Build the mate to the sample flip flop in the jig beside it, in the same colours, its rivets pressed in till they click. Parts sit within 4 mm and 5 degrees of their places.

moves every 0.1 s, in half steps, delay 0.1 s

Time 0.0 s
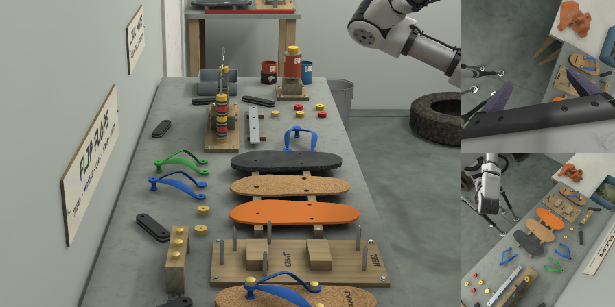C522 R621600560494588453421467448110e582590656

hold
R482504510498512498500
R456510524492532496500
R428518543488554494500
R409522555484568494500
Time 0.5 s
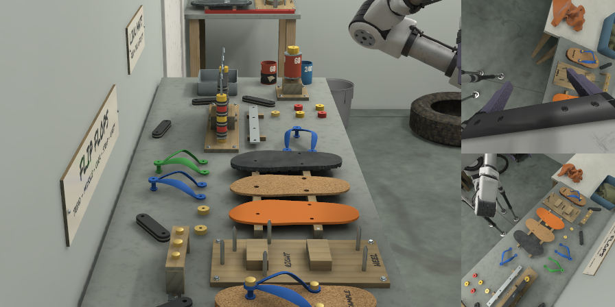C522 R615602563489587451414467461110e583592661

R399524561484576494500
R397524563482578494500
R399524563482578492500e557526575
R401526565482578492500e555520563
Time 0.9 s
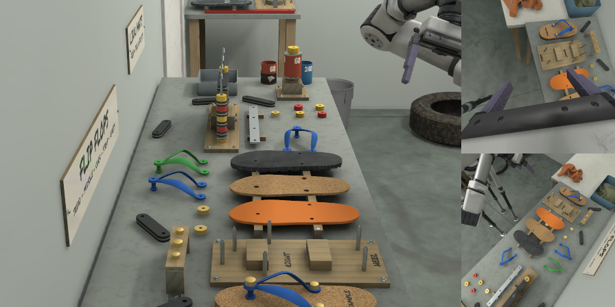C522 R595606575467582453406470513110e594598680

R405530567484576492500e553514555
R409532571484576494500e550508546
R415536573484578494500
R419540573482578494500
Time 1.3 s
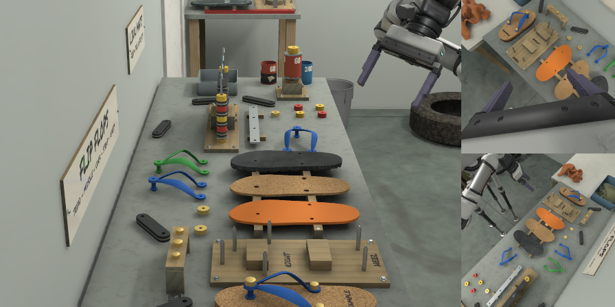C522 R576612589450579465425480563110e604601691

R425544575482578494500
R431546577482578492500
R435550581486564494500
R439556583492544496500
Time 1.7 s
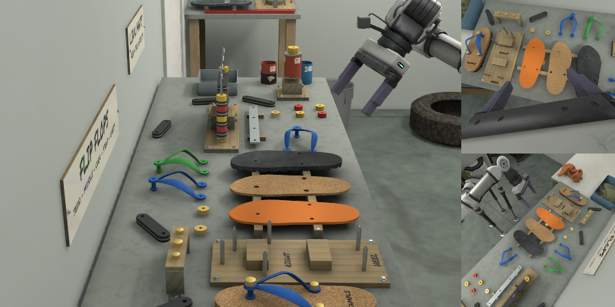C522 R561621604440579485468493594110e612602697

R443562585496526498500
R447566585498516498500
R451572586498512498500
R457574588498510500500
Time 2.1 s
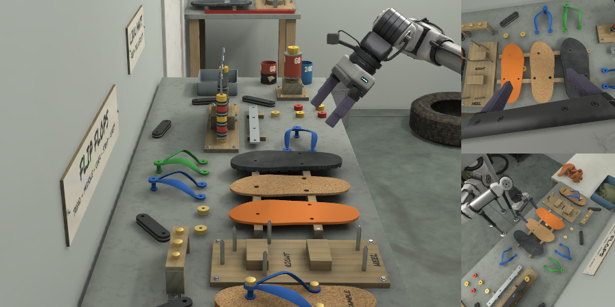C522 R549634621440580493485497599110e620610703

R465576588498510500500
R471578588498510500500
R475580588498512498500
R479580588498512498500
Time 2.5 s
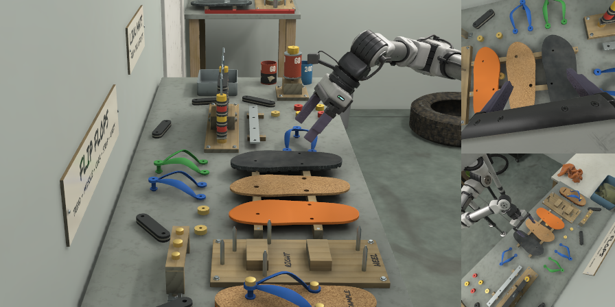C522 R542649639440580496492499600110e632623708

R483570576500510500500
R487556560500508500500
R492534536
R496516516
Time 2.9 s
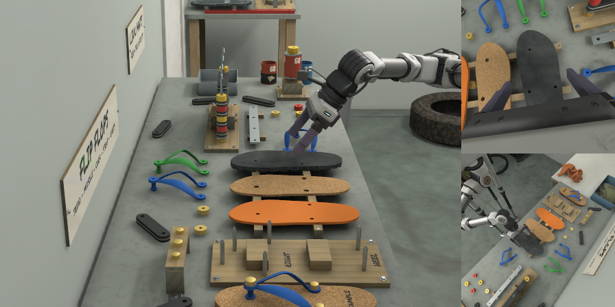C522 R539663653440580499499500600110e641633710

hold
hold
hold
R494522494
R490544490498500498500
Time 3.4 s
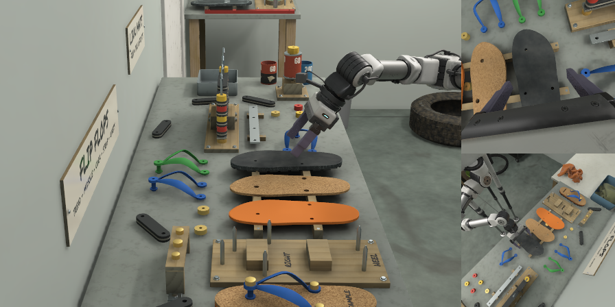C522 R538664654440580500499500600110e642634710

R490556492
R496548496
R500530500
hold
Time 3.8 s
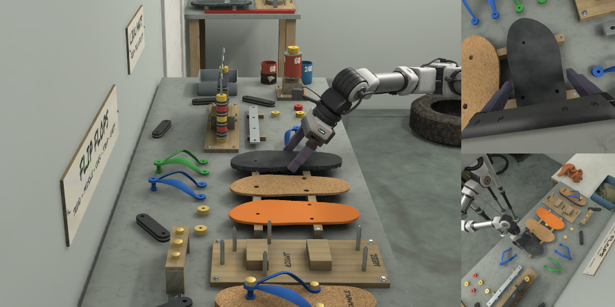C522 R537674653441581499499501600110e641639709

R500502500
hold
R500500500500500500484
hold
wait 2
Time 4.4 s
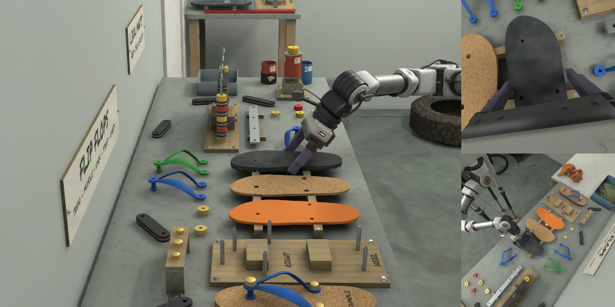C522 R537674653441581499499501600105e642640709

R500500500
hold
hold
R500500500500500500496
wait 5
R500472500
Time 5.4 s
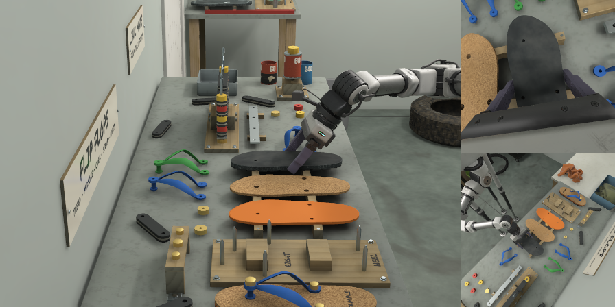C522 R537674653441581499499501600096e642640709

R500442496
R498418476
R500416452
R497442420
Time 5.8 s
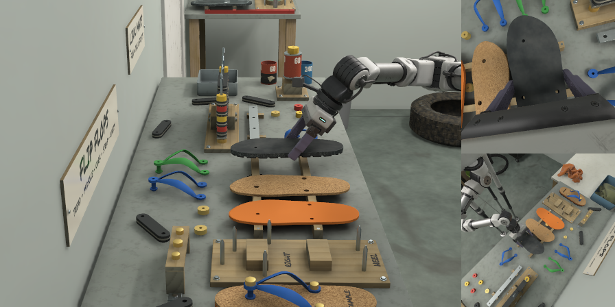C522 R537663650441581499499501600096e639635709

R495472400500502502500
R495494386
R497498384
R497498384
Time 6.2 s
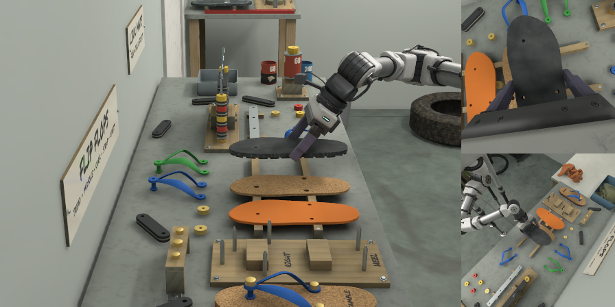C522 R536658630441581499500501600096e623629705

R497498386500500500500
R497498386
R497498386500502502500
R497498384
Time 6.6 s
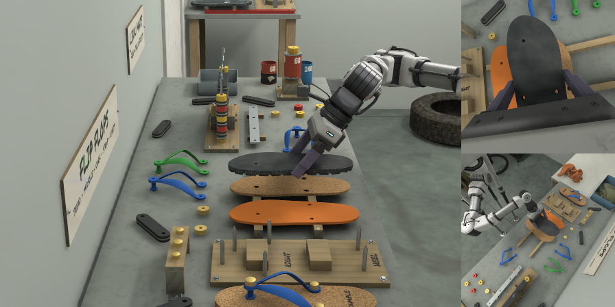C522 R535658607441581500500500600096e603626692

R497498386
R497498386500500500500
R497498386
R497498386
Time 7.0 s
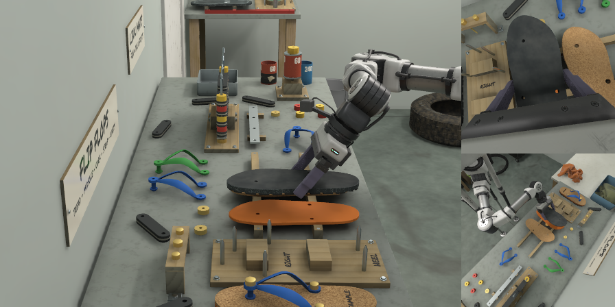C522 R535658584441581501502500600096e586624674

R497498392500502500500
R499496412
R499496438
R500498468
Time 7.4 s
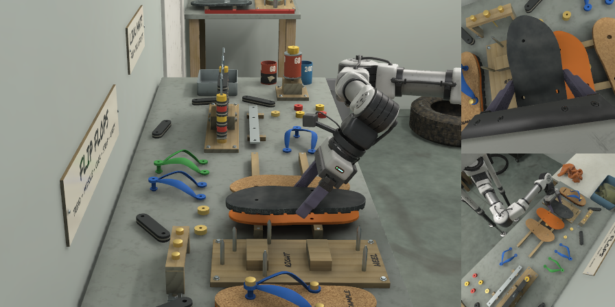C522 R534658564442581502503500600096e575622654

R500498486
hold
hold
hold
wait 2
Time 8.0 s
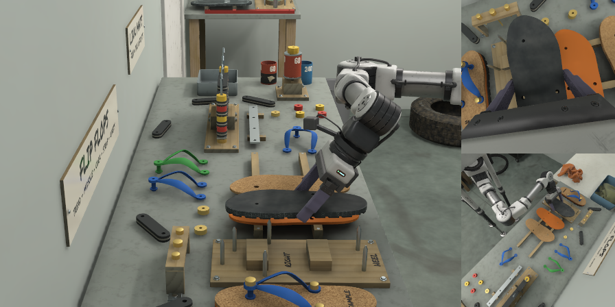C522 R534658561441581501502500600096e574622650

R500502476
R499508448
R501514424500498502500
R501514424
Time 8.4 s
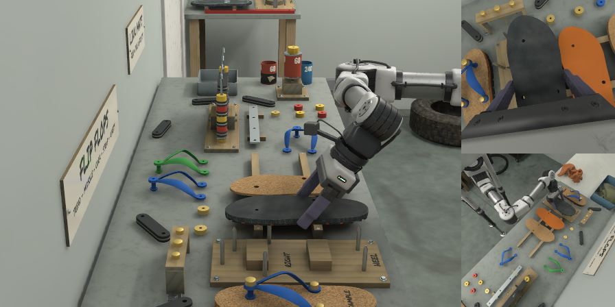C522 R534659554442581501502500600096e572622645

R501518444
R500524468498498500500
R500530488
R500532496
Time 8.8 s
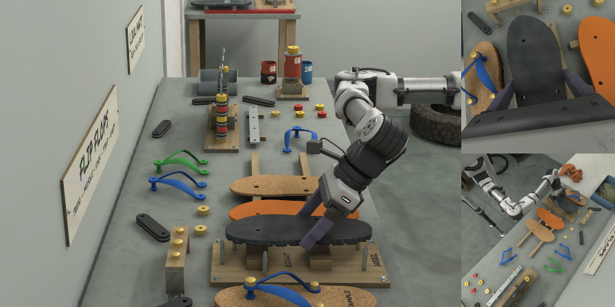C522 R533664544441581500501501600096e570623634

R502532500
R500530500
R500518502
hold
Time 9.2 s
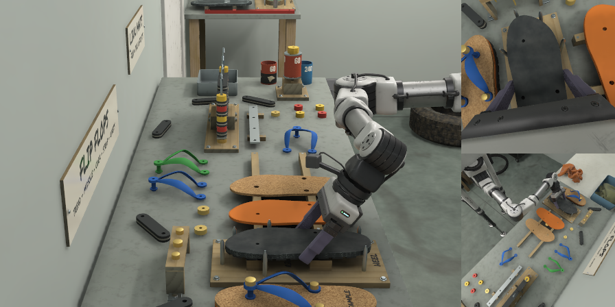C522 R533671544441581500501501600096e571627634

hold
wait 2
R500498500500500500514
hold
hold
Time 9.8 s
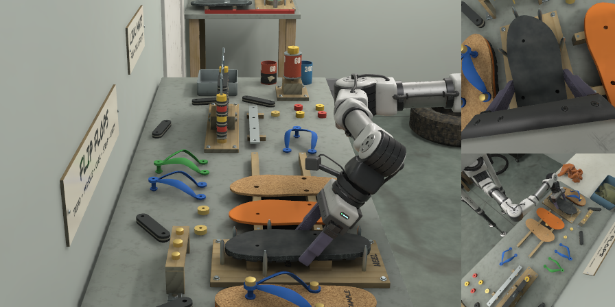C522 R533671544442581500501501600096e571627635

hold
hold
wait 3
R500476500
R500450504
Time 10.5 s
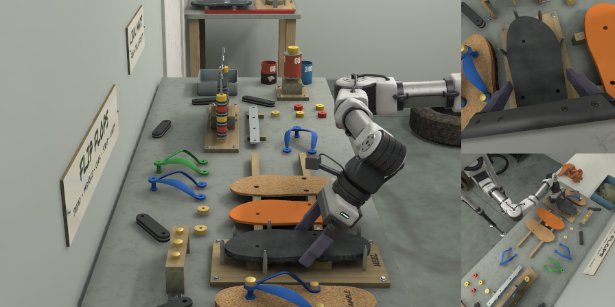C522 R534671544441581500501501600110e571627634

R502432526
R503436554500502500500
R503456582
R505482600502504502500
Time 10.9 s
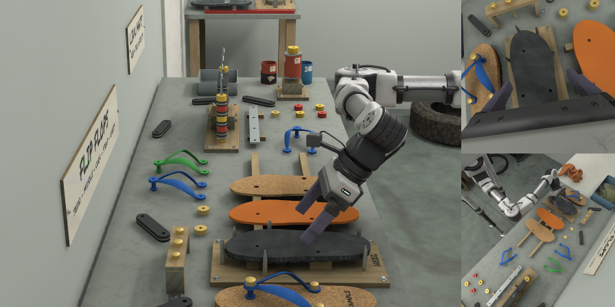C522 R534660549441581500501501600110e571622639

R505498608
R505502608
R505504606500504500500
R505510600
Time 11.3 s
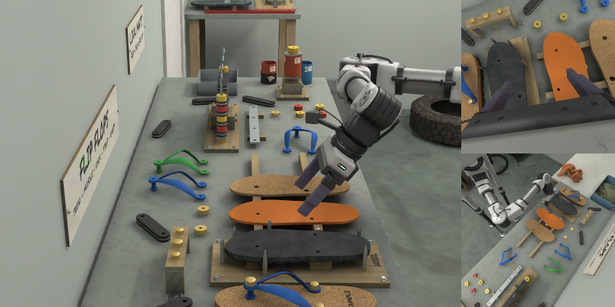C522 R535657570440580501503500600110e577621658

R503524570
R500534536
R500526512
R500512504
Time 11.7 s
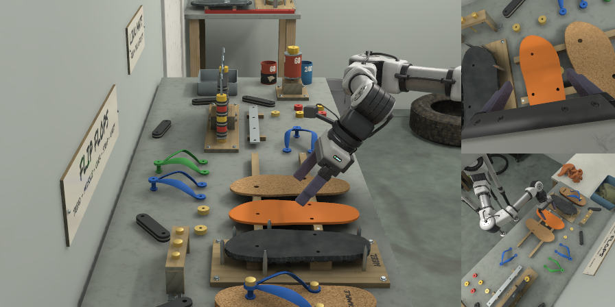C522 R536661585440580502504500600110e584624672

hold
hold
hold
R500518502
R500536504500498498500
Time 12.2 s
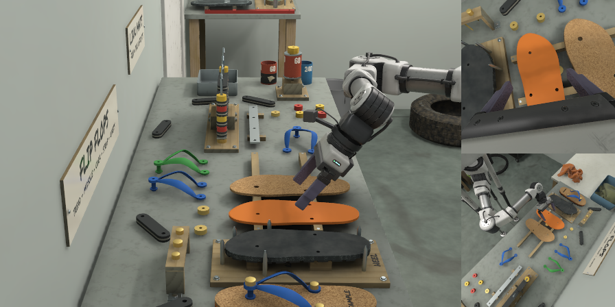C522 R536663585440580502504500600110e585625672

R500546506500496498500
R500542504
R502538502
R502534500
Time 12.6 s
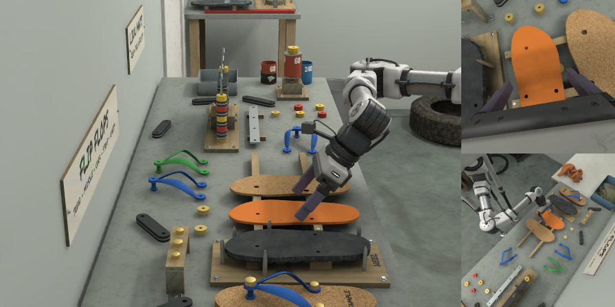C522 R536671586441581501503500600110e586629674

R500522500
hold
hold
R500500500500500500483
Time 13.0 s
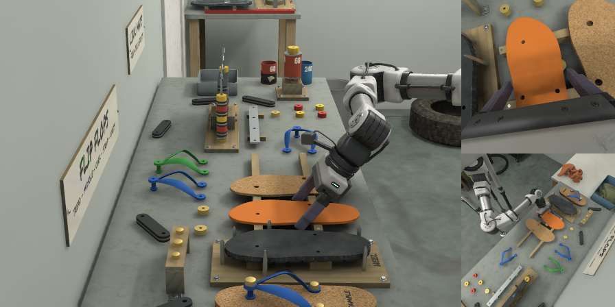C522 R536675586441581501503500600110e586631674

hold
hold
hold
hold
hold
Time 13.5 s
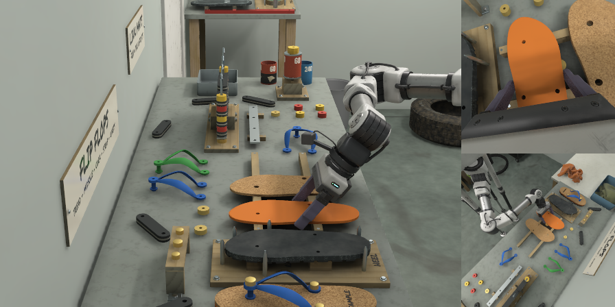C522 R536675586441581501503500600097e586631674

hold
hold
R500476500
R500450496
R500432478
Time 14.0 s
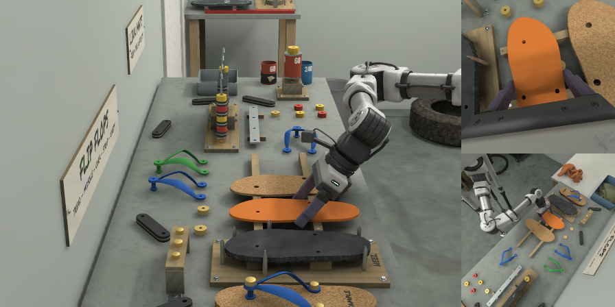C522 R536673586441581501503500600096e586631674

R500434454
R495458424
R495482406
R495500396
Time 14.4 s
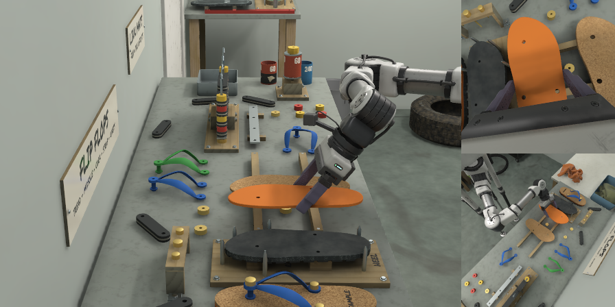C522 R535662575441581501503500600096e581625666

R495500396
R495500398500498502500
R495500404
R495500420
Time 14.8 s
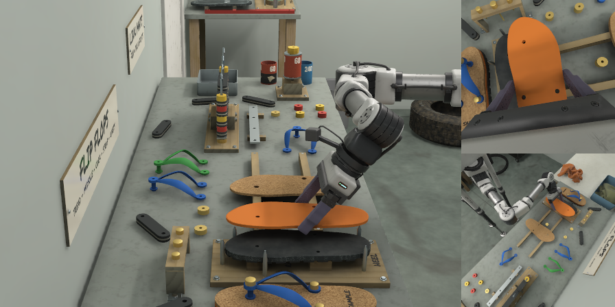C522 R534662554441581501502500600096e573623646

R495498442
R498498470
hold
hold
